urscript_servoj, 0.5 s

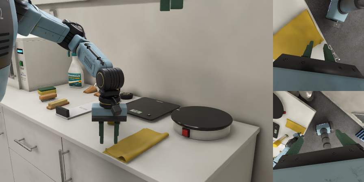R joints 119 4 -92 75 -62 97 -108, 420 37 459, 0 0 -100, 0 -100 0, 110. L joints 50 70 -88 123 61 -70 -29, 273 310 43, -6 -1 -100, -100 -5 6, 35. Torso joints 442. Camera 325 -475 432, 5 96 -27, 100 -6 -1
servoj([2.0741, 0.0755, -1.6100, 1.3097, -1.0836, 1.6968, -1.8860]) # right
rq_move(0) # right
servoj([0.8768, 1.2263, -1.5412, 2.1554, 1.0627, -1.2225, -0.5028]) # left
rq_move(174) # left
set_torso([0.442])

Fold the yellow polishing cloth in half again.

servoj([2.0742, 0.0758, -1.6099, 1.3106, -1.0835, 1.6966, -1.8854]) # right
servoj([0.9136, 1.2191, -1.4731, 1.9652, 1.2076, -1.2148, -0.4939]) # left
